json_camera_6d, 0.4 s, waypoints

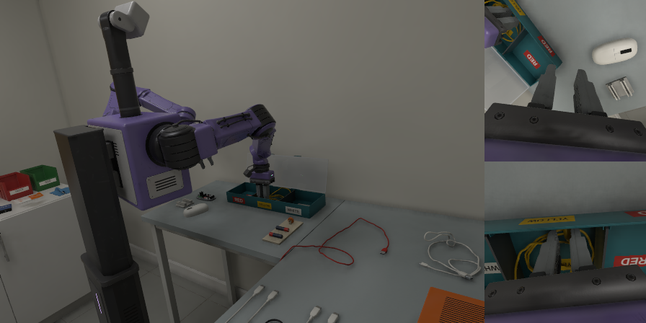R 90 159 1420, 7 98 20, -84 -5 54, 18. L -147 10 1398, 39 88 27, -92 39 8, 29. Base. Camera 573, -12 -96 -26
{"right": {"position": [0.090, 0.159, 1.420], "rotation": [-0.536, 0.206, -0.819, -0.841, -0.045, 0.539], "gripper": 0.018}, "left": {"position": [-0.147, 0.010, 1.398], "rotation": [0.038, 0.283, -0.958, -0.919, 0.387, 0.078], "gripper": 0.029}, "base": [0.000, 0.000, 0.000]}

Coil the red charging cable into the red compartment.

{"right": {"position": [0.095, 0.089, 1.401], "rotation": [-0.779, 0.314, -0.543, -0.610, -0.180, 0.771], "gripper": 0.020}, "left": {"position": [-0.147, 0.010, 1.397], "rotation": [0.038, 0.283, -0.958, -0.919, 0.387, 0.078], "gripper": 0.029}, "base": [0.000, 0.000, 0.000]}
